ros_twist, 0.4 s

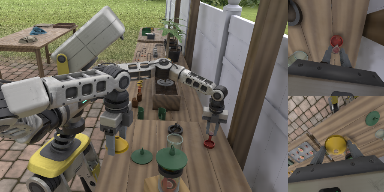R 311 -160 289, 0 0 -100, -1 100 0, 70. L 581 326 85, -1 0 -100, 100 5 -1, 26. Base. Camera 559 -666 726, -28 85 -44, 94 33 3

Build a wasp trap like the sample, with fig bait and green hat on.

right_twist: {linear: {x: 0.000, y: 0.000, z: 0.000}, angular: {x: 0.00, y: 0.00, z: 0.00}}
right_gripper: {position: 0.064}
left_twist: {linear: {x: 0.002, y: 0.000, z: -0.009}, angular: {x: 0.00, y: 0.00, z: 0.00}}
left_gripper: {position: 0.025}
cmd_vel: {linear: {x: 0.000, y: 0.000}, angular: {z: 0.000}}
